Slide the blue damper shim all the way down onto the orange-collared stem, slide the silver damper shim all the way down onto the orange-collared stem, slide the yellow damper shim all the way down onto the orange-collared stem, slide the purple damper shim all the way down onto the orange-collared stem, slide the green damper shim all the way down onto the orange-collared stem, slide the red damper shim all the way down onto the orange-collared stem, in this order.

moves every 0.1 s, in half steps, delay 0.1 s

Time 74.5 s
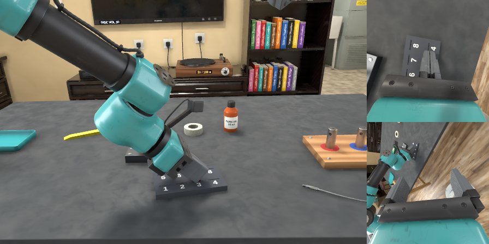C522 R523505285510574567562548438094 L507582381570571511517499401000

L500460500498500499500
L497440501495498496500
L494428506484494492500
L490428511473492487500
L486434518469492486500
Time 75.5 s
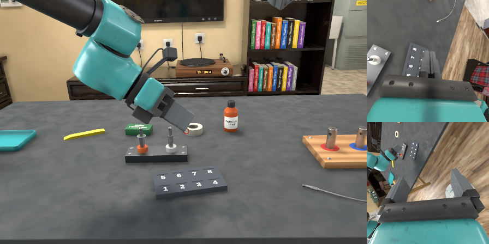C522 R523505285510574567562548438094 L500555388581559497524462411000

L465484537468492483500
L464492539468490483500
L462498538469490486500
L462502538469492486500
L462504538469490486500
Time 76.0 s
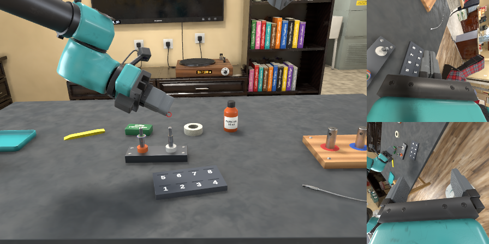C522 R523505285510574567562548438094 L490551398589545488524434429000

L462506538469490486500
L462510538467492485500
L465516537468492483500
L468518532470490484500
L469522530469490486500
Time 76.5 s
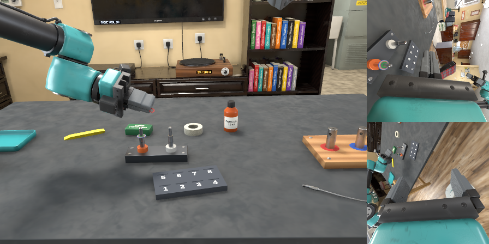C522 R523505285510574567562548438094 L479554409596525485517411457000

L472524529469490486500
L475526525469490486500
L479526518469490486500
L482528515469490486500
L489530509473492487500
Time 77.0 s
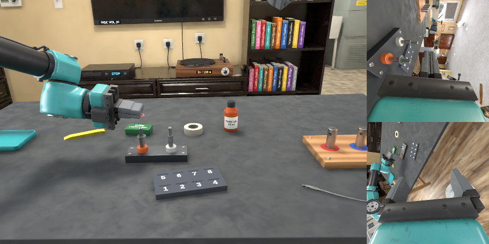C522 R523505285510574567562548438094 L472560416599509490507401487000

L494528506478494489500
L497522503
L500516500
L500512500
L500512500
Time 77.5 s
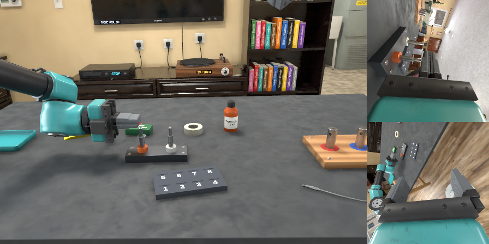C522 R523505285510574567562548438094 L471567417600501492501400499000

hold
hold
L500500500
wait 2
L502500501
hold
L503502499498500499500
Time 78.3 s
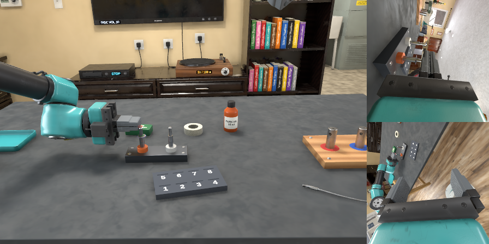C522 R523505285510574567562548438094 L471568417600501492501400499000

L501504498
L500504500
L500504500
hold
L500502500
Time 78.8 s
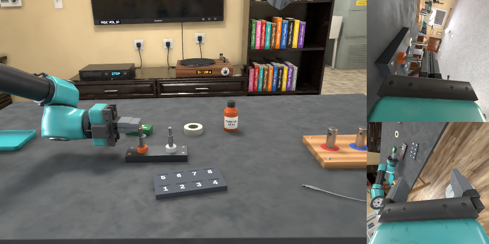C522 R523505285510574567562548438094 L472569417600501492501400500000

hold
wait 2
L500500500500500500510
L500500500500500500507
L500502500
L500504500
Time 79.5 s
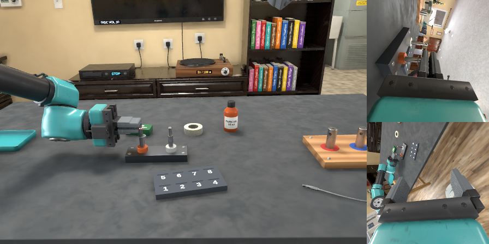C522 R523505285510574567562548438094 L472569417600501492501400500004

L500504500
hold
hold
L500502500500500500495
hold
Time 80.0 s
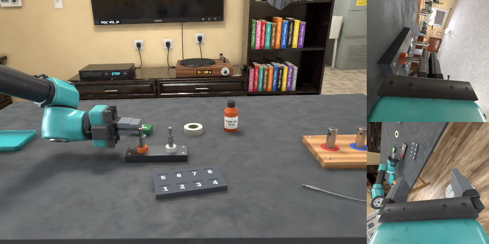C522 R523505285510574567562548438094 L472570417600501492501400500000

L500500500
hold
hold
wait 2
L500502500
hold
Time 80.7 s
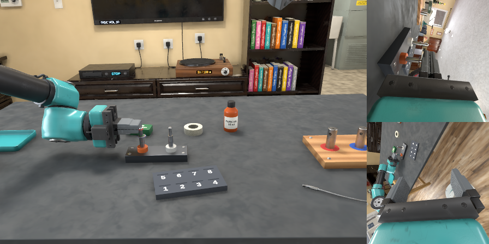C522 R523505285510574567562548438094 L472570417600501492501400500000

L500504500
hold
hold
hold
L500500500500500500510
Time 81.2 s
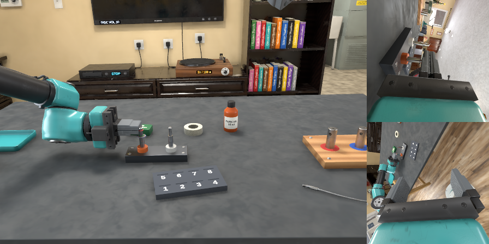C522 R523505285510574567562548438094 L472570417600501492501400500000

L500500500500500500507
hold
hold
L497500501
L496500501
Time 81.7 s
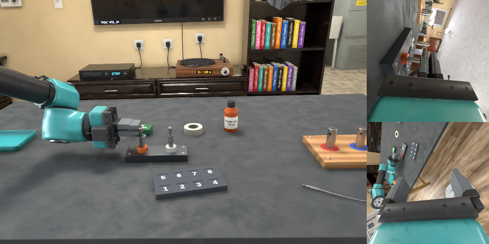C522 R523505285510574567562548438094 L472570417600501492501400500004

L494498500
L496494499
L496490499
L498488499
L501488498500500500508
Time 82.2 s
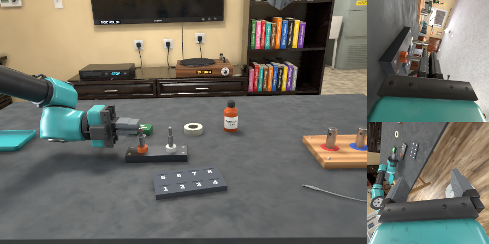C522 R523505285510574567562548438094 L470569417600501493501400500004

L501490498
L501490498
L501490498
L505492497
L506498500
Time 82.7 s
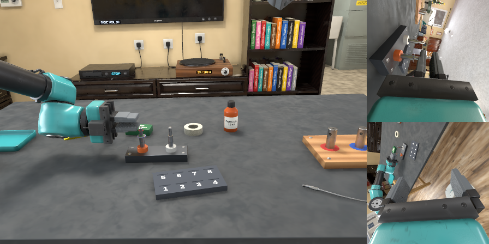C522 R523505285510574567562548438094 L471566416600501493501400500012

L506504500
L502508501
L500510500
L500510500
L501510498
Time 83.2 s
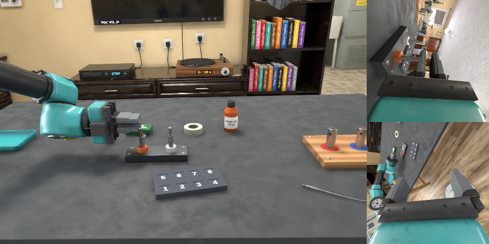C522 R523505285510574567562548438094 L471567416600501492501400500012

L500510500
L500510500
L500508500
L500506500
hold
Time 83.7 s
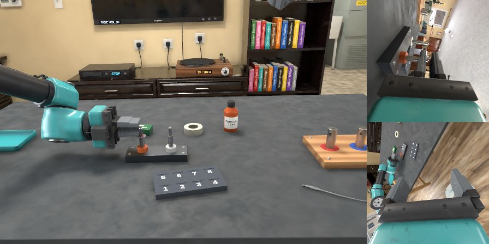C522 R523505285510574567562548438094 L471570416600501492501400500011

L500504500
hold
hold
L497498501
L496492501
L483488501
